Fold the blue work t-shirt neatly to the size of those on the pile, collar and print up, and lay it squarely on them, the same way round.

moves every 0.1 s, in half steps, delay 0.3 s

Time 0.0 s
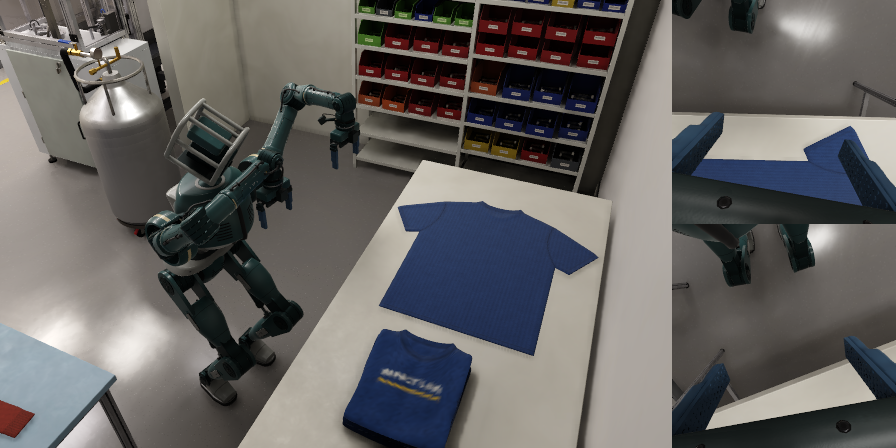C538 R443774605500600499561501579110e399732544 L500760666500600500560500580110e454725721

hold
R500496500 L500496500
R500488500e500488500 L500488500e500488500
R500476500e500474500 L500476500e500474500
R500466500e500462500 L500466500e500464502
R500456500e500458500 L500456500e500458500
R500446500e498454502 L500446500e499454496
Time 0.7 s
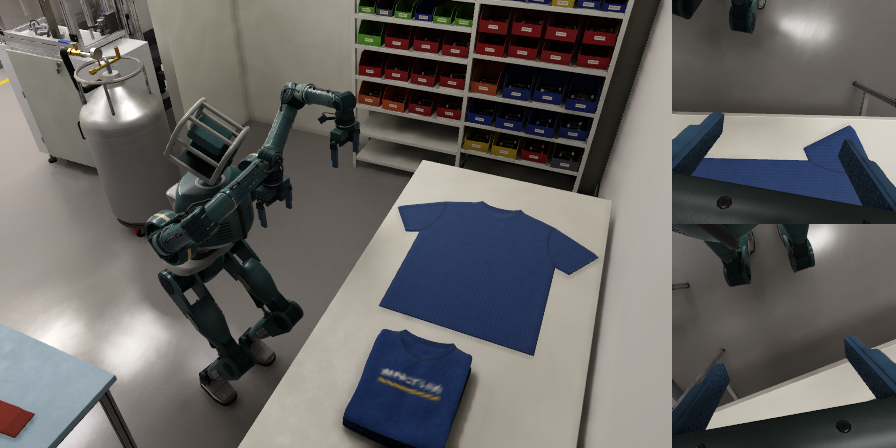C538 R443772605500600499561501579110e399731544 L500758666500600500560500580110e454724721

R500450500e500456502 L500450500e499456496
R500458500e500458500 L500456500e500458500
R500458500e500458500 L500458500e500458500
R500458500e500458500 L500458500e500458500
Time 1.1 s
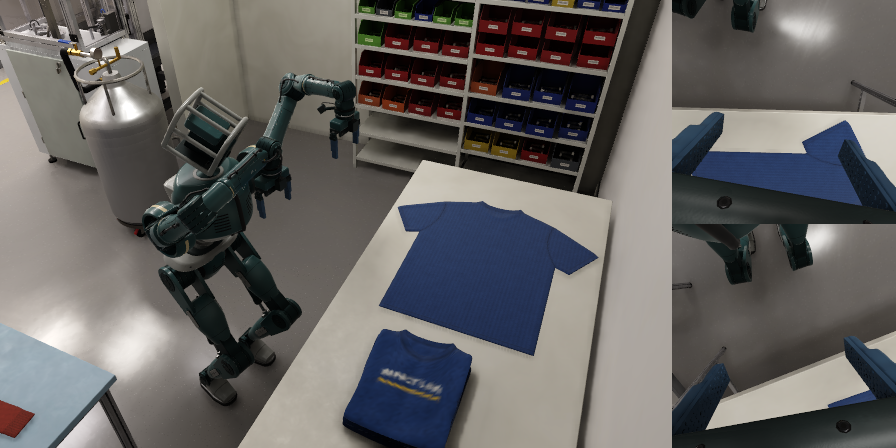C538 R443762605500600499561501579110e399722544 L500748666500600500560500580110e454715721

R500458500e500458500 L500458500e500458500
R500458500e500458500 L500458500e500458500
R500456500e500458500 L500458500e500456500
R500458500e500458500 L500458500e500456500
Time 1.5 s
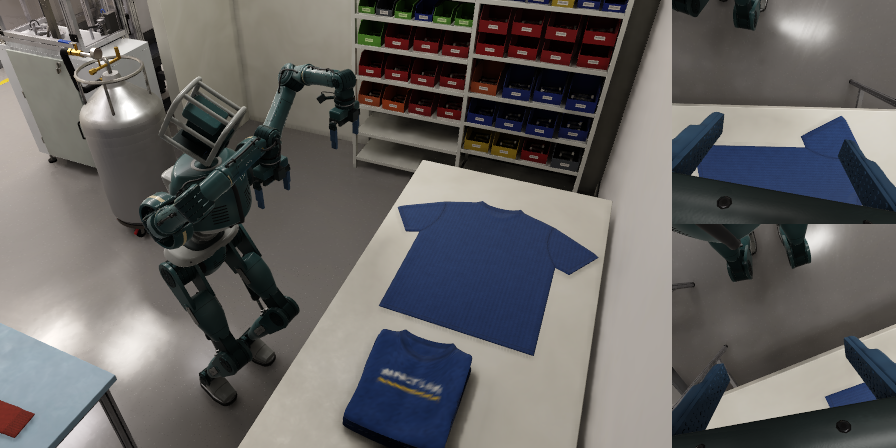C538 R443753605500600499561501579110e399713545 L500739666500600500560500580110e454706721

R500460500e500458500 L500460500e500458500
R500460500e500458500 L500460500e500458500
R500460500e500458500 L500460500e500458500
R500458500e500458500 L500458500e500458500
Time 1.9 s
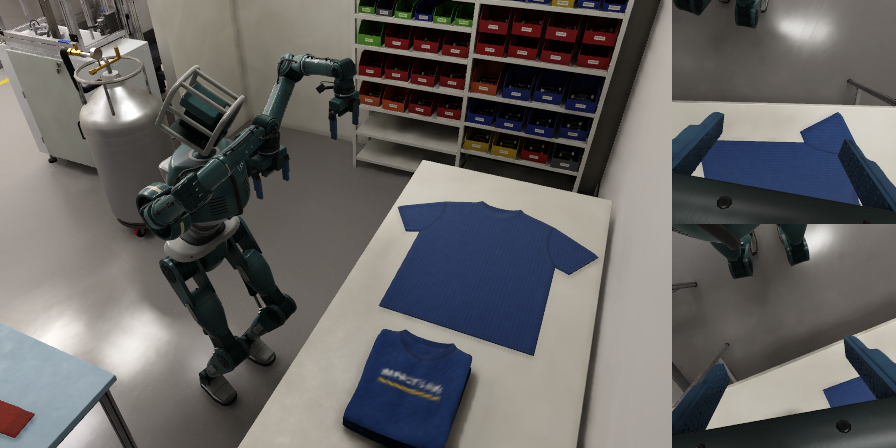C538 R443744605500600499561501579110e399704545 L500730666500600500560500580110e454697721

R500458500e500458500 L500458500e500458500
R500460500e500458500 L500460500e500458502
R500468500e502460498 L500468500e501462504
R500480500e501472496 L500478500e501472504
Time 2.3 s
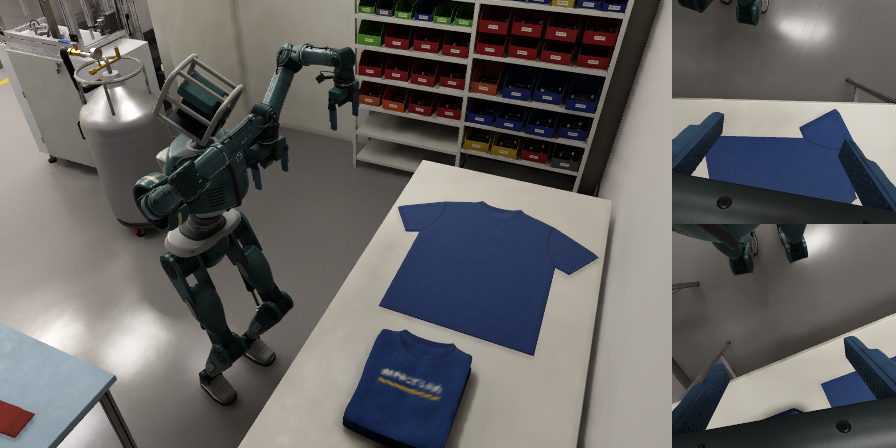C538 R443736605500600499561501579110e399695545 L500722666500600500560500580110e454688721

R500492500
hold
hold
hold
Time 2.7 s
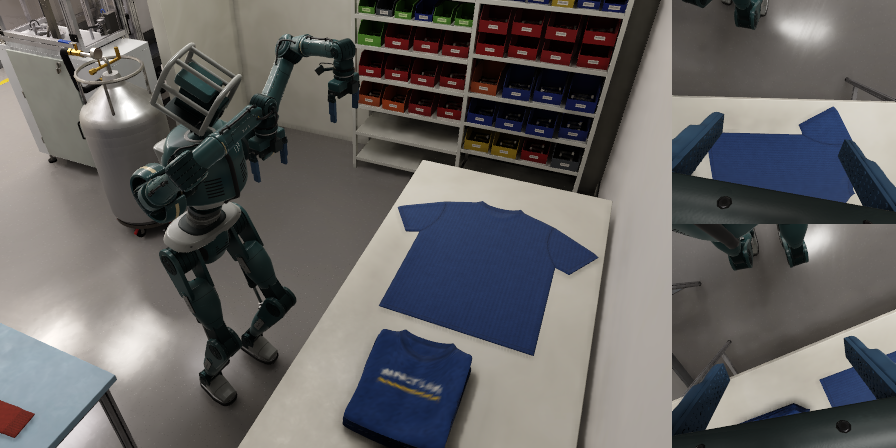C538 R443729605500600499561501579110e399687544 L500715666500600500560500580110e454680721

R500498500
hold
B502502501
B507507503
B512512505
B517517508
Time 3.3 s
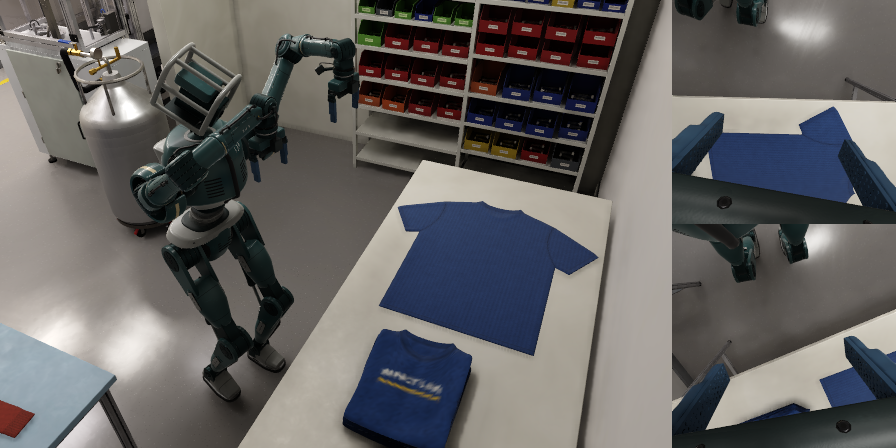C538 R443729605500600499561501579110e399687544 L500715666500600500560500580110e454680721

B522521510
B526525512
B529528513
B532531514
